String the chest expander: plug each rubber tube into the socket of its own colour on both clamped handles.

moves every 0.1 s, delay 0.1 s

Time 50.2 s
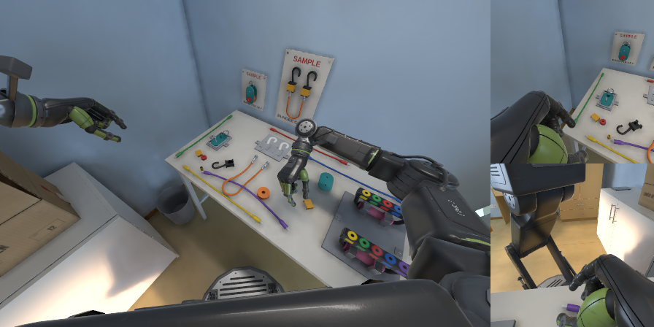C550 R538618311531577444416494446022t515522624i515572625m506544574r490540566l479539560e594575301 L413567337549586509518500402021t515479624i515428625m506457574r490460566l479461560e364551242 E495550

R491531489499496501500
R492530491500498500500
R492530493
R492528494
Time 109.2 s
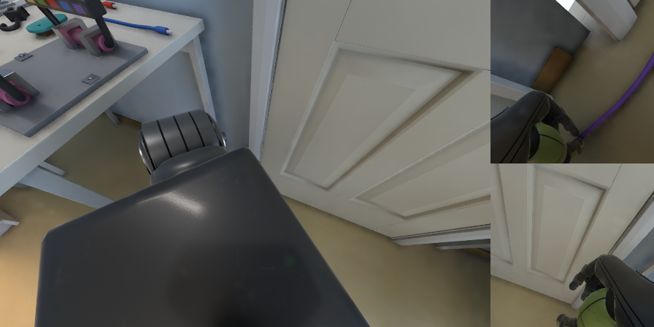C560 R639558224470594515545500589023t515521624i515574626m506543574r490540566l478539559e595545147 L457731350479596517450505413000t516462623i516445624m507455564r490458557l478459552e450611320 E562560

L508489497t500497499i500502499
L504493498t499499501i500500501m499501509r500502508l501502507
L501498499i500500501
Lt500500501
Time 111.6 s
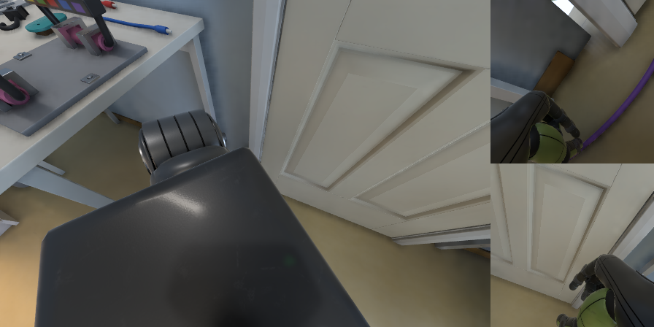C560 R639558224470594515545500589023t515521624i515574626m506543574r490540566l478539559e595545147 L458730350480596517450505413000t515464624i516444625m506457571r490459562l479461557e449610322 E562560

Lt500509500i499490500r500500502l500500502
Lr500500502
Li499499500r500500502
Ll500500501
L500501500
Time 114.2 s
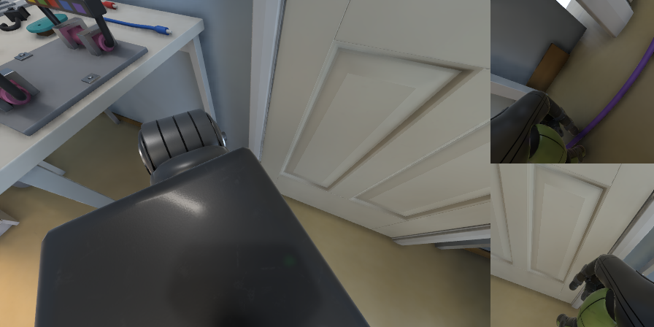C560 R639559225470594516545500589023t515521624i515574626m506543574r490540566l478539559e595545147 L456736351480597516450504413007t513472625i516443626m506457574r490459566l478461560e455616314 E562560

Li501506500
Lt501493500i501507499
Lt501491499i500503499
Lt501490499
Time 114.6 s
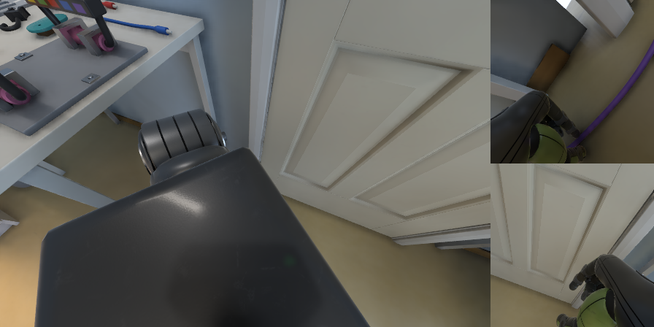C560 R639559225470594516545500589023t515521624i515574626m506543574r490540566l478539559e595545147 L456735351480597516450504413006t514473626i516447626m506457574r490459566l478461560e455616314 E562560

Lt501488499
hold
Lt502487498
Lt502486498
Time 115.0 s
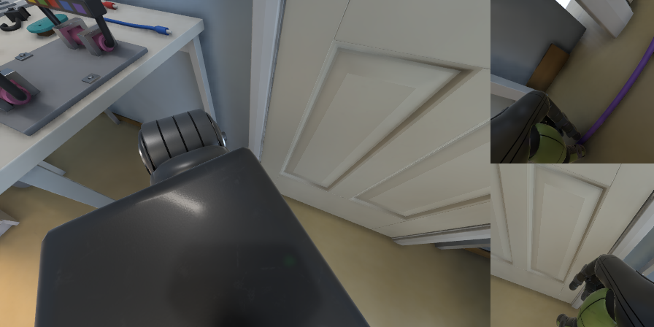C560 R639559225470594516545500589023t515521624i515574626m506543574r490540566l478539559e595545148 L456735351480597515450503413001t513470626i517451625m506457574r490459566l478461560e455616315 E562560

L498502500
L497501499
L497501498t502485498
hold
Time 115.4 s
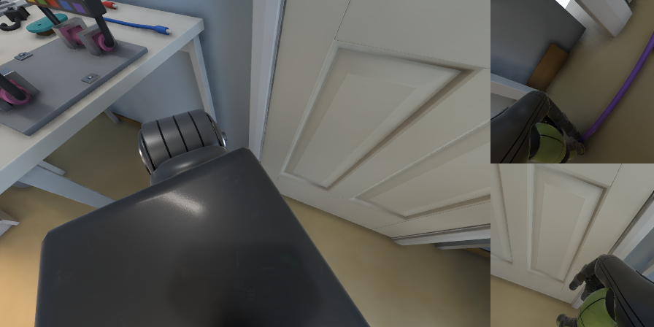C560 R639558225470594515545500589023t515521624i515574626m506543574r490540566l478539559e595545147 L456735350480597516450504413000t513467627i517449625m506457574r490459566l478461560e454615314 E562560

L497500499t502487497i501507498l500500499
Lt503486496i502510497m500500497r500500497l501500497
hold
Lm500500497r500500497l501499497
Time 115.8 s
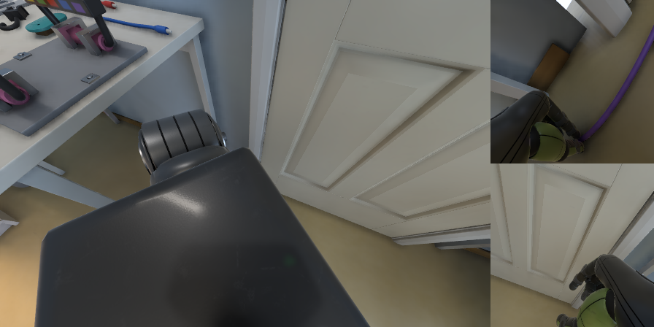C560 R639558224470594515545500589023t515521624i515574626m506543574r490540566l478539559e595545147 L455735349480597517450505413000t513465626i517448626m506457571r490459563l479461557e454615314 E562560

Lm500500497r500500497
Lt502487496m500500497l500499498
L500500499m500500497r500499498l500499498
L501498499r499499498
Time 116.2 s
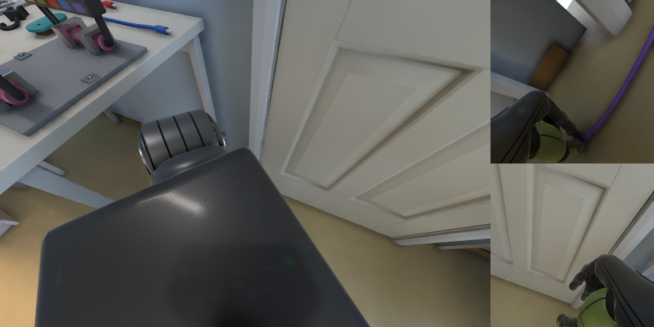C560 R639558224470594515545500589023t515521624i515574626m506543574r490540566l478539559e595545147 L455735349480597517450505413000t513465626i517448626m506457568r490459561l479460555e454616313 E562560

L502497499m500499498
L503496500t502488497
L505495498i501509497m501500500
L507494497m500500501r500500501
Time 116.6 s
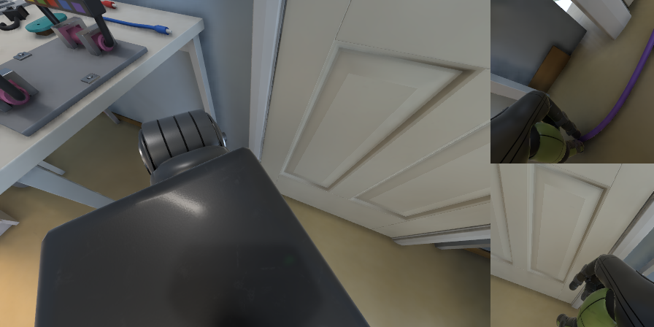C560 R639558224470594515545500589023t515521624i515574626m506543574r490540566l478539559e595545147 L456734348480597517450505413000t513465626i517448626m506456566r490459559l479459554e453614315 E562560

L509494496
L509495496m500500501l500500501
L509494496
L509494496
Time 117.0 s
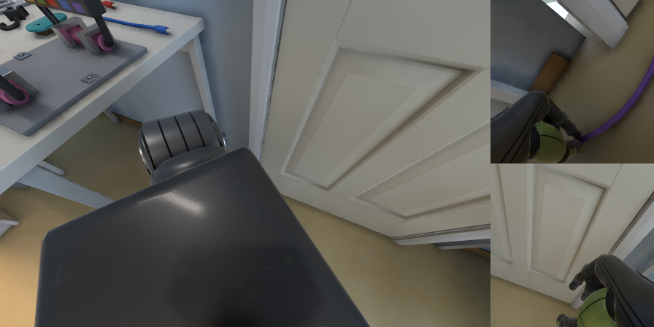C560 R639558224470594515545500589023t515521624i515574626m506543574r490540566l478539559e595545147 L460731346480596517450505413000t513465626i517448626m506456567r490459560l478459555e450611319 E562560

L506496498
hold
L501500500
hold
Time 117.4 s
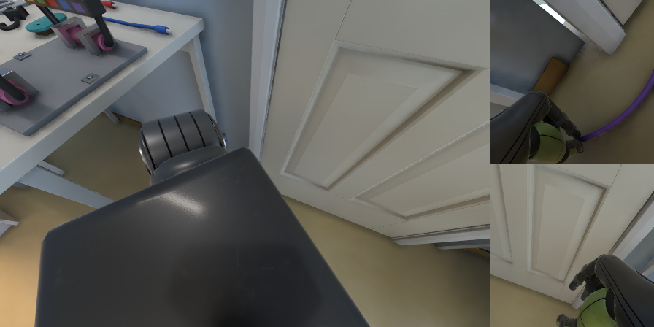C560 R639558224470594515545500589023t515521624i515574626m506543574r490540566l478539559e595545147 L462730346480596517450505413000t513465626i517448626m506456568r490459560l478459555e449611321 E562560

hold
Lt502489497
hold
L501500499
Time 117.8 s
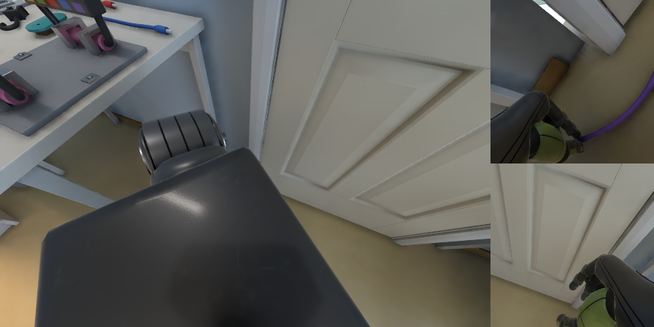C560 R639558224470594515545500589023t515521624i515574626m506543574r490540566l478539559e595545147 L462730346480596517450505413000t513465626i517448626m506456568r490459560l478459555e449611320 E562560

hold
hold
hold
L501496500
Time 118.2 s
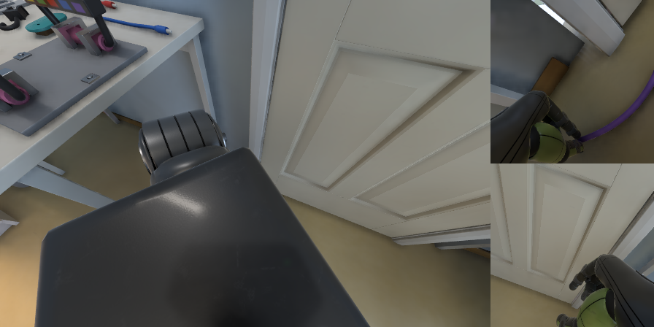C560 R639558224470594515545500589023t515521624i515574626m506543574r490540566l478539559e595545147 L462730346480596517450505413000t513465626i517448626m506456568r490459560l478459555e449611320 E562560

L503491500
L505486501
L507483501
L507481501
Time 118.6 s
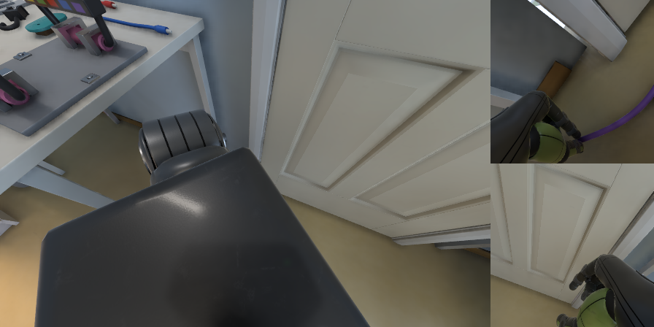C560 R639558224470594515545500589023t515521624i515574626m506543574r490540566l478539559e595545147 L464725346480596517450505413000t513465626i517449626m506456568r490459560l478459555e446607325 E562560

L507482500
L506485500
L504489500
L502494500
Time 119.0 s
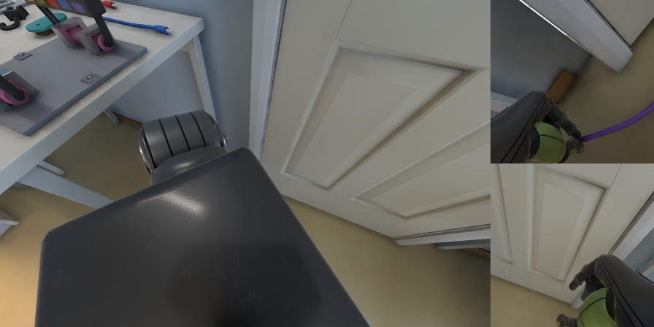C560 R639558224470594515545500589023t515521624i515574626m506543574r490540566l478539559e595545147 L467719346480596517450505413000t513465626i517449626m506456568r490459560l478459555e443602330 E562560

hold
hold
hold
B497494500
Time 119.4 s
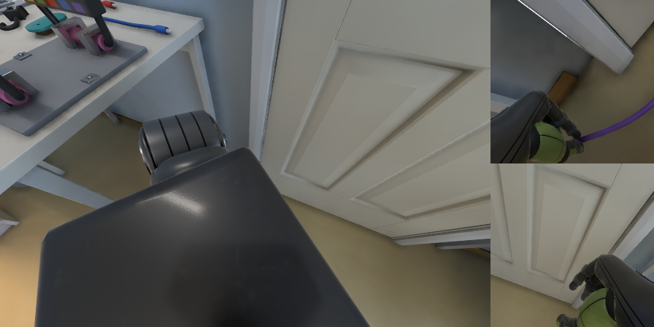C560 R639558224470594515545500589023t515521624i515574626m506543574r490540566l478539559e595545147 L467718346480596517450505413000t513465626i517449626m506456568r490459560l478459555e443602330 E562560

B492484500
B487473500
B482463500
B477455500
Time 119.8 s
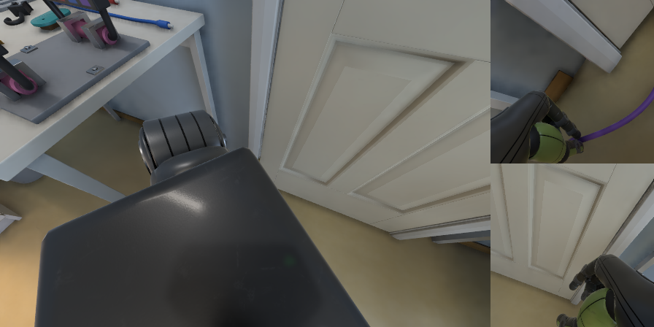C560 R639558224470594515545500589023t515521624i515574626m506543574r490540566l478539559e595545146 L467719345480596517450505413000t513465626i517449626m506456568r490459560l478459555e443601329 E562560

B474448500
B472444500
B471442500
B471442500
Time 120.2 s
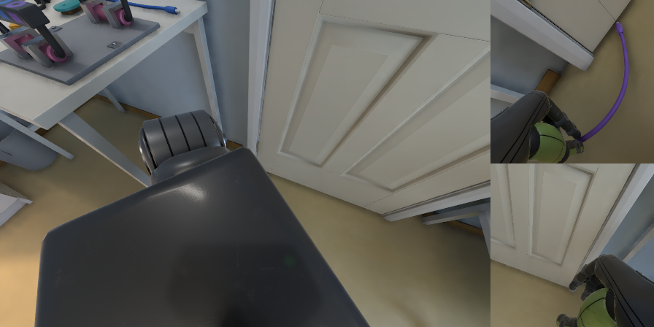C560 R639559224470594515545500589023t515521624i515574626m506543574r490540566l478539559e595545147 L467718346480596517450505413000t513465626i517449626m506456568r490459560l478459555e443602330 E562560

B473444500
B475448500
B478455500
B482464500
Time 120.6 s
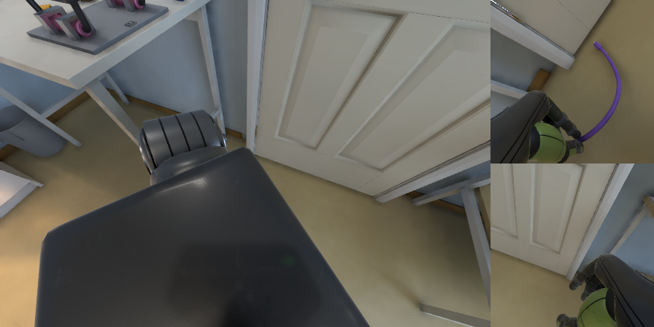C560 R639559225470594516546500589023t515521624i515574626m506543574r490540566l478539559e595545147 L467718346480596517450505413000t513465626i517449626m506456568r490459560l478459555e443602331 E562560

B486473500
B492484500
hold
hold
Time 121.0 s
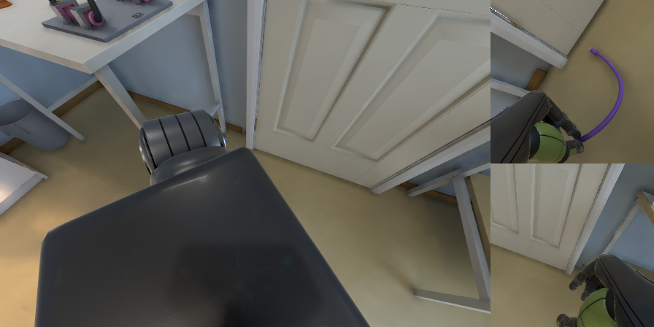C560 R639559225470594516546500589023t515521624i515574626m506543574r490540566l478539559e595545148 L467718346480596517450505413000t513465626i517449626m506456568r490459560l478459555e443602331 E562560

hold
hold
hold
hold
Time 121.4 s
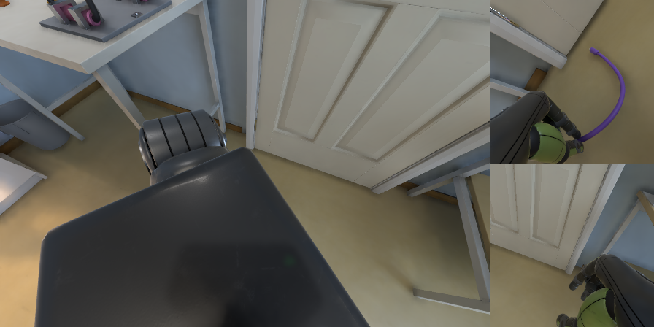C560 R639558224470594515545500589023t515521624i515574626m506543574r490540566l478539559e595545147 L467718346480596517450505413000t513465626i517449626m506456568r490459560l478459555e443602330 E562560

hold
hold
R500498500 L500497500
R500494500e500495500 L500494500e500495500
R501490501e500490500 L500491500e501491499
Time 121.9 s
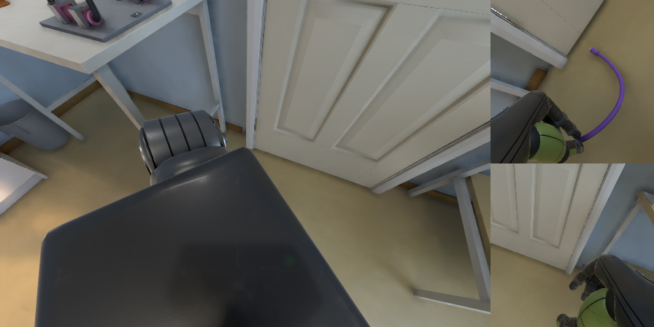C560 R639558224470594515545500589023t515521624i515574626m506543574r490540566l478539559e595545147 L467718346480596517450505413000t513465626i517449626m506456568r490459560l478459555e443601330 E562560

R501488501e500487500 L501488500e501488499
R501486501e500485500 L501485500e500485499
R500482500e500482500 L500482500e500482500
R500479500e500480500 L499479500e500480501
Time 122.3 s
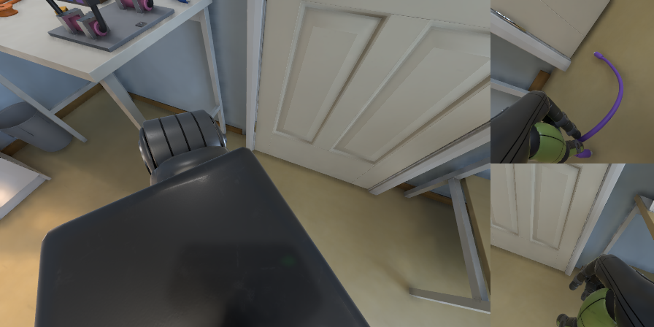C560 R639558224470594515545500589023t515521624i515574626m506543574r490540566l478539559e595545147 L467718346480596517450505413000t513465626i517449626m506456568r490459560l478459555e443601330 E562560

R500476500e500478501 L500476500e499477502
R501473501e501477502 L500472500e497474503
R501475501e501477501 L500474500e498475502
R500477500e500478500 L500477501e500478501
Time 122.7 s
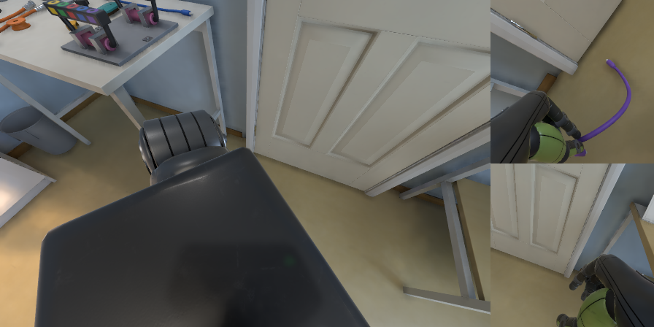C560 R639557225470594515546500589023t515521624i515574626m506543574r490540566l478539559e595544147 L466716346480596517450505413000t513465626i517449626m506456568r490459560l478459555e442600331 E562560

R500479500e500479500 L501479500e501480500
R500479500e500479500 L501479500e500480499
R501480500e500479500 L500479500e500480499
R501479500e500479500 L500479500e500479500
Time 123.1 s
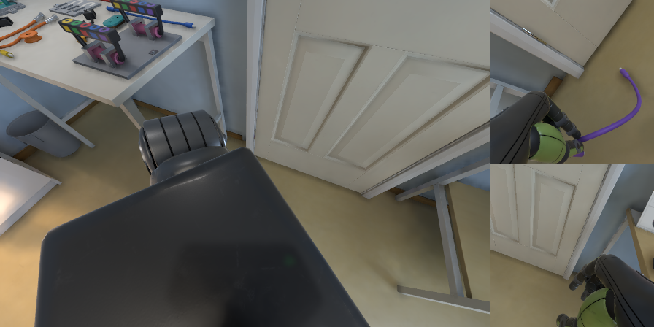C560 R639557224470594515545500589023t515521624i515574626m506543574r490540566l478539559e595544147 L467717346480596517450505413000t513465626i517448626m506456568r490459560l478459555e442600331 E562560

R500480500e500480500 L500480500e501480500
R500479501e500479500 L500479500e500479500
R500479501e500479500 L500479500e500479499
R501478500e500478500 L500478500e500478500
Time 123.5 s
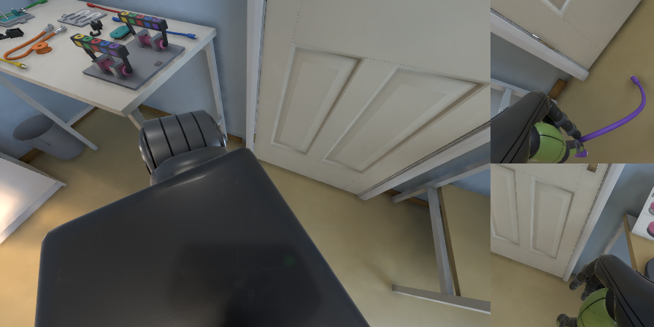C560 R639557224470594515546500589023t515521624i515574626m506543574r490540566l478539559e595544147 L467717346480596517450505413000t513465626i517448626m506456568r490459560l478459555e442600331 E562560

R501479500e500479500 L500479500e500479500
R500480500e500480500 L500479501e500480500
R500480501e500480500 L500480500e500480500
R500480500e500480500 L500480500e500480500
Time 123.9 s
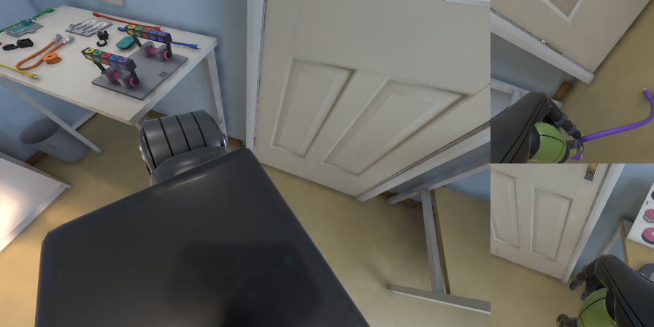C560 R639557224470594515545500589023t515521624i515574626m506543574r490540566l478539559e595544147 L467717346480596517450505413000t513465626i517448626m506456568r490459560l478459555e442600331 E562560

R501480500e500480500 L500480500e500480500
R500480500e500480500 L500480500e500480500
R500479500e500480500 L500480500e500480500
R500479500e500480500 L501479500e500480500
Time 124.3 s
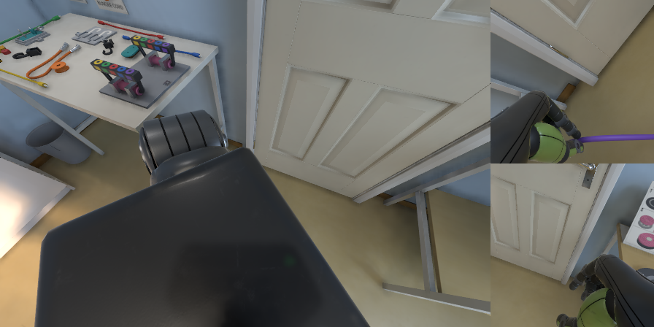C560 R639557224470594515545500589023t515521624i515574626m506543574r490540566l478539559e595544147 L466717346480596517450505413000t513465626i517448626m506456568r490459560l478459555e442600331 E562560

R501480500e500480500 L501479500e500480500
R501481501e500480500 L500480500e500480500
R500480501e500480500 L500480500e500481499
R500478500e500480500 L500479500e500479500
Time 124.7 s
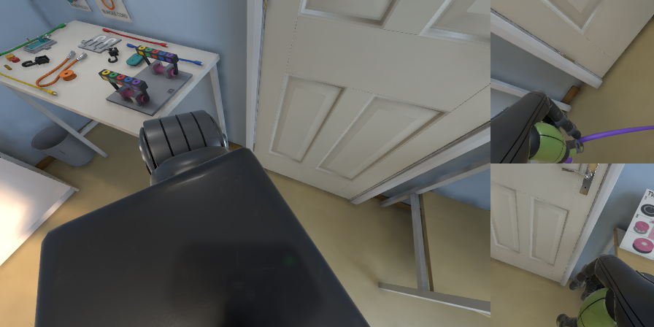C560 R639557224470594515546500589023t515521624i515574626m506543574r490540566l478539559e595544147 L467717346480596517450505413000t513465626i517448626m506456568r490459560l478459555e442600331 E562560

R500479500e500480500 L500479500e500480500
R500479500e500480500 L500479501e500479501
R500480500e500480500 L500480500e500480500
R500479500e500480500 L500479500e500480500
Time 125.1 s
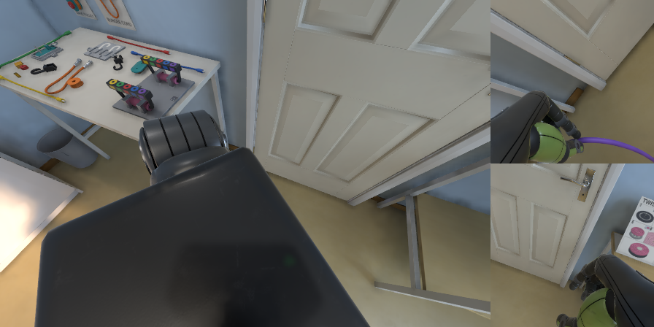C560 R639557224470594515545500589023t515521624i515574626m506543574r490540566l478539559e595545147 L466717346480596517450505413000t513465626i517448626m506456568r490459560l478459555e442601331 E562560

R500479500e500480500 L500479500e500479500
R500479501e500479500 L500479500e500479500
R500480501e500479500 L500480500e500480499
R500479500e500479500 L500479500e500480500
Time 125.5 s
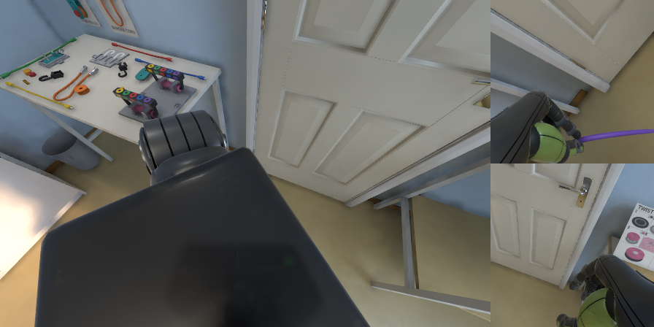C560 R639557224470594515545500589023t515521624i515574626m506543574r490540566l478539559e595545147 L467717345480596517450505413000t513465626i517448626m506456568r490459560l478459555e442601331 E562560

R500479500e500480500 L500479500e500479500
R500478500e500479500 L500478500e500479500
R500478500e500479500 L500478500e500479500
R500479500e500479500 L500479500e500479500
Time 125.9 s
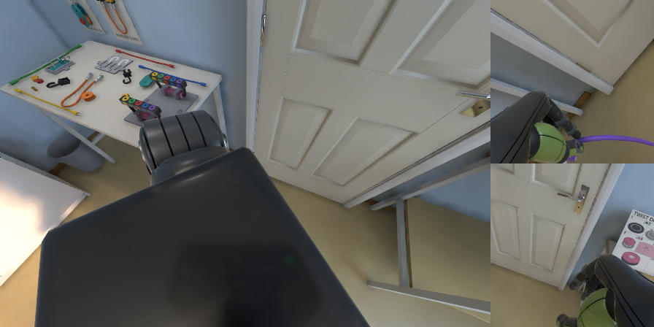C560 R639557224470594515545500589023t515521624i515574626m506543574r490540566l478539559e595545147 L467717345480596517450505413000t513465626i517448626m506456568r490459560l478459555e442601331 E562560

R500479500e500480500 L500479500e500479500
R499480500e500480499 L500480500e501481499
R499483500e499481498 L500483500e502483497
R500487500e499483498 L500487500e503486497
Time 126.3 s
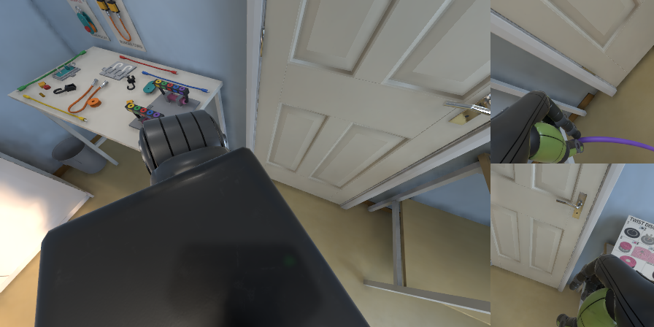C560 R639558224470594515545500589023t515521624i515574626m506543574r490540566l478539559e595544147 L466718345480596517450505413000t513465626i517448626m506456568r490459560l478459555e443601330 E562560

R500490500e499488499 L500490500e502490498
R500493500e500494500 L500493500e500494500
Le499497500
hold
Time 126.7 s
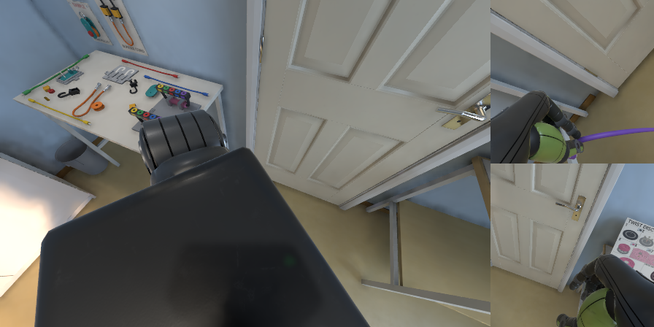C560 R639559224470594515545500589023t515521624i515574626m506543574r490540566l478539559e594545147 L467719346480596517450505413000t513465626i517448626m506456568r490459560l478459555e443602330 E562560

hold
hold
hold
hold
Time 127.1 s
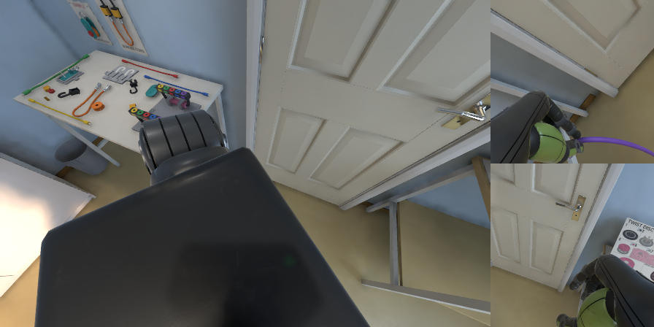C560 R639559224470594515545500589023t515521624i515574626m506543574r490540566l478539559e594545147 L467719346480596517450505413000t513465626i517448626m506456568r490459560l478459555e443602330 E562560

hold
hold
hold
hold
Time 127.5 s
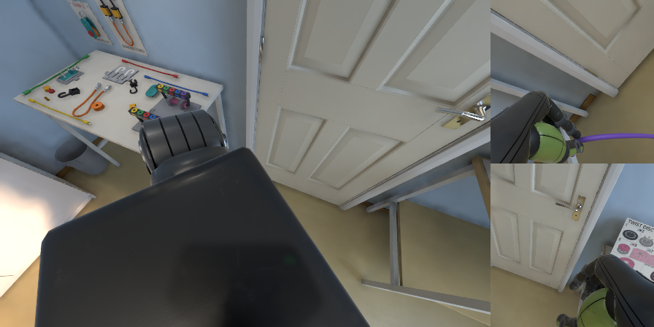C560 R639559224470594515545500589023t515521624i515574626m506543574r490540566l478539559e594545147 L467719346480596517450505413000t513465626i517448626m506456568r490459560l478459555e443602330 E562560

hold
hold
hold
hold
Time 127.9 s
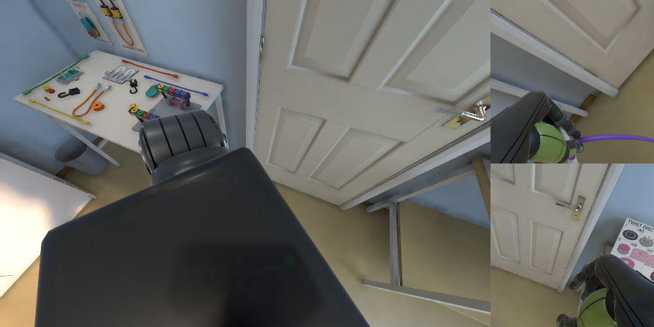C560 R639559224470594515545500589023t515521624i515574626m506543574r490540566l478539559e594545147 L467719346480596517450505413000t513465626i517448626m506456568r490459560l478459555e443602330 E562560

hold
hold
hold
hold
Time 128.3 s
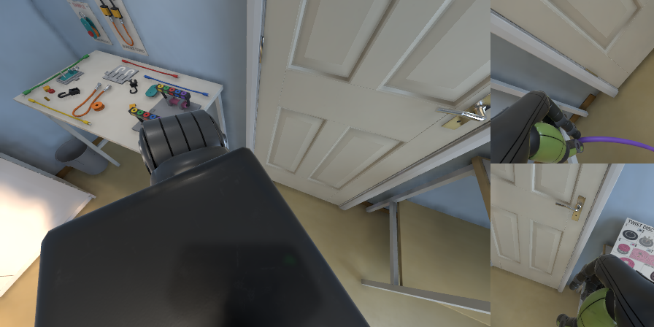C560 R639559224470594515545500589023t515521624i515574626m506543574r490540566l478539559e595545147 L467719346480596517450505413000t513465626i517448626m506456568r490459560l478459555e443602330 E562560

hold
hold
hold
hold
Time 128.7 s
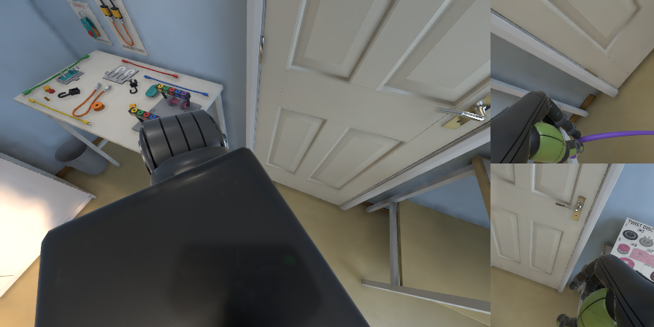C560 R639559224470594515545500589023t515521624i515574626m506543574r490540566l478539559e595545147 L467718346480596517450505413000t513465626i517448626m506456568r490459560l478459555e443602330 E562560

hold
hold
hold
hold
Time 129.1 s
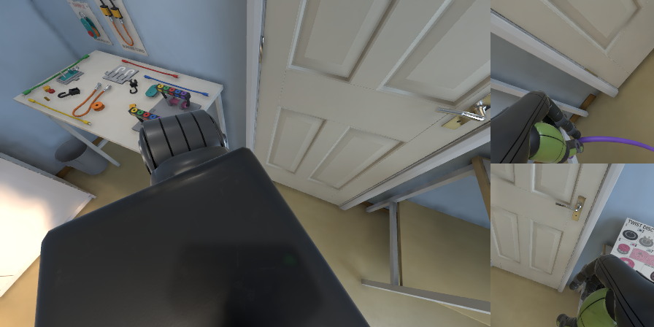C560 R639559224470594515545500589023t515521624i515574626m506543574r490540566l478539559e595545147 L467718346480596517450505413000t513465626i517448626m506456568r490459560l478459555e443602330 E562560

hold
hold
hold
hold
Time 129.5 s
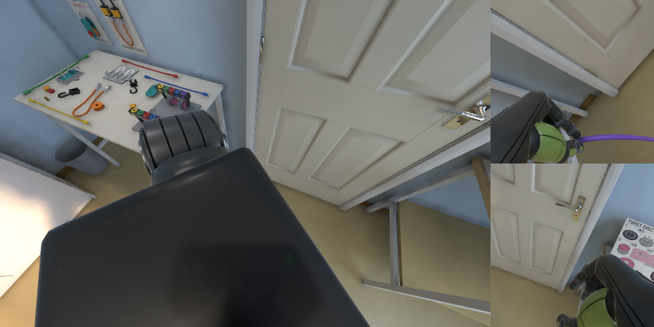C560 R639559224470594515545500589023t515521624i515574626m506543574r490540566l478539559e595545147 L467718346480596517450505413000t513465626i517448626m506456568r490459560l478459555e443602330 E562560

hold
hold
hold
hold
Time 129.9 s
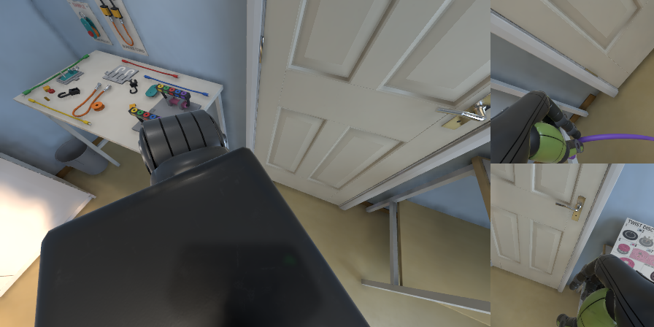C560 R639559224470594515545500589023t515521624i515574626m506543574r490540566l478539559e595545147 L467718346480596517450505413000t513465626i517448626m506456568r490459560l478459555e443602330 E562560

hold
hold
hold
hold
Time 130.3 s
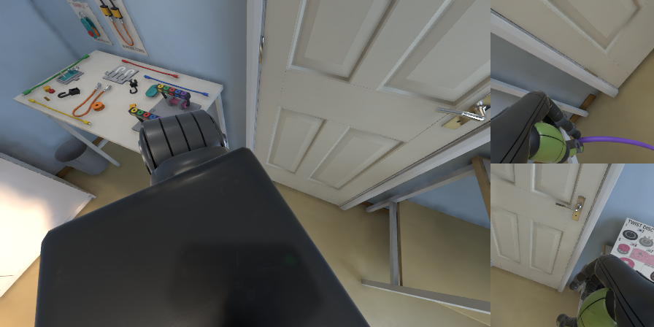C560 R639559224470594515545500589023t515521624i515574626m506543574r490540566l478539559e595545147 L467718346480596517450505413000t513465626i517448626m506456568r490459560l478459555e443602330 E562560

hold
hold
hold
hold
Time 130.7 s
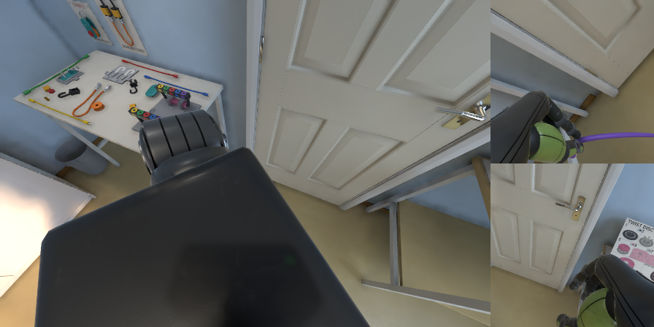C560 R639559224470594515545500589023t515521624i515574626m506543574r490540566l478539559e595545147 L467718346480596517450505413000t513465626i517448626m506456568r490459560l478459555e443602330 E562560

hold
hold
hold
hold
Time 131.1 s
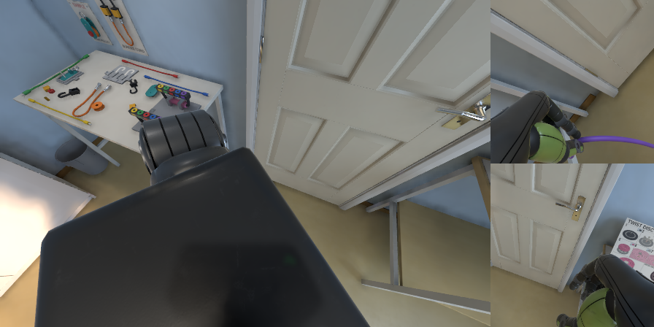C560 R639559224470594515545500589023t515521624i515574626m506543574r490540566l478539559e595545147 L467718346480596517450505413000t513465626i517448626m506456568r490459560l478459555e443602330 E562560

hold
hold
hold
hold
